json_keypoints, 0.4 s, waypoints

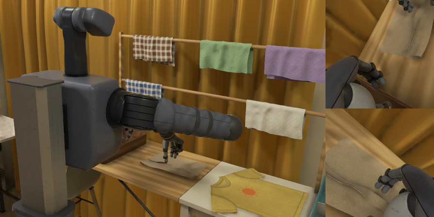R 493 -132 65, -2 0 -100, 100 -7 -2, 50, tips 15 15 124, 24 80 125, 6 80 126, -10 40 66, -21 39 60. L 502 134 102, -1 1 -100, -71 70 1, 30, tips 15 -25 124, 24 -69 125, 6 -69 125, -10 -40 66, -21 -39 60. Base. Camera -715 -689 680, 86 43 -28, 46 -89 4
{"right": {"points": [495.5, -132.0, 184.6, 458.3, -130.0, 65.3, 528.1, -134.9, 64.0], "thumb": [15.3, 14.7, 124.3], "index": [24.2, 79.7, 125.4], "middle": [6.1, 79.6, 125.7], "ring": [-9.6, 40.4, 65.5], "little": [-21.5, 38.9, 59.7]}, "left": {"points": [502.8, 132.0, 221.9, 484.4, 151.1, 102.2, 519.6, 116.3, 101.5], "thumb": [14.9, -24.5, 124.5], "index": [23.7, -69.2, 125.2], "middle": [6.5, -69.0, 124.8], "ring": [-9.7, -40.3, 66.1], "little": [-21.4, -39.1, 59.7]}, "base": [0.0, 0.0, 0.000]}

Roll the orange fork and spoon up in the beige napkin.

{"right": {"points": [490.1, -123.8, 182.6, 455.2, -122.3, 62.6, 525.2, -127.2, 62.7], "thumb": [15.4, 14.5, 124.3], "middle": [6.1, 79.7, 125.7], "ring": [-9.6, 40.5, 65.2], "little": [-21.0, 38.8, 58.1]}, "left": {"points": [497.9, 137.2, 222.2, 481.0, 154.7, 102.2, 514.6, 119.8, 102.2], "thumb": [15.1, -24.8, 124.5], "index": [23.7, -69.3, 125.2], "middle": [6.4, -69.0, 124.8], "ring": [-9.8, -40.1, 65.5], "little": [-20.9, -39.0, 57.9]}, "base": [0.0, 0.0, -0.001]}
